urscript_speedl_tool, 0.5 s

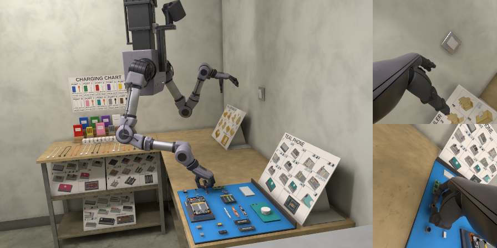R 67 648 1368, 0 100 0, 100 0 0, 1, tips 16 34 108, 22 56 109, 5 43 72, -11 40 64, -27 38 58. L 288 221 2047, 38 91 18, -92 35 18, 96, tips 15 12 123, 26 -105 124, 5 -106 125, -16 -106 122, -40 -102 103. Base. Camera 665, -1 22 98, 100 5 0

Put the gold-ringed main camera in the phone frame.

speedl(in_tool([-0.060, -0.032, -0.071, 0.00, 0.00, 0.00]), a=5) # right
rq_move(255) # right
set_thumb([0.000, 0.003, -0.001]) # right
set_index([0.000, -0.003, 0.001]) # right
set_middle([0.000, 0.000, -0.004]) # right
set_ring([0.000, 0.001, -0.003]) # right
set_little([0.000, 0.002, -0.004]) # right
speedl(in_tool([0.000, 0.000, 0.000, 0.00, 0.00, 0.00]), a=5) # left
rq_move(0) # left
set_thumb([0.000, 0.000, 0.000]) # left
set_index([0.000, 0.000, 0.000]) # left
set_middle([0.000, 0.000, 0.000]) # left
set_ring([0.000, 0.000, 0.000]) # left
set_little([0.000, 0.000, 0.000]) # left
set_base([0.000, 0.000, 0.000])
